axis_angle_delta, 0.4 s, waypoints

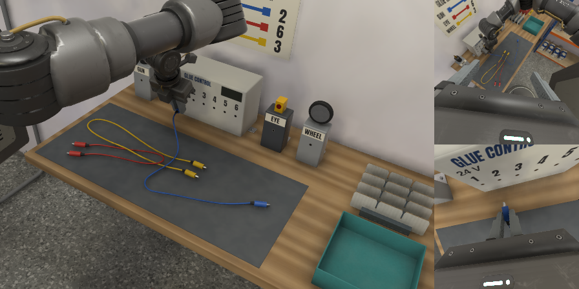R 617 -219 934, 37 -5 -93, -13 -99 0, 13. L 332 4 1368, 30 -69 -66, -95 -30 -12, 110. Base. Camera -284 -674 1618, 73 27 -63, 39 -92 6

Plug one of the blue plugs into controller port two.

right position: 1.5 -0.2 -0.5; rotation: 0.51 -0.66 -0.55 0.3; gripper: 0.0
left position: 0.0 -0.1 0.0
base: 0.0 0.0 0.0
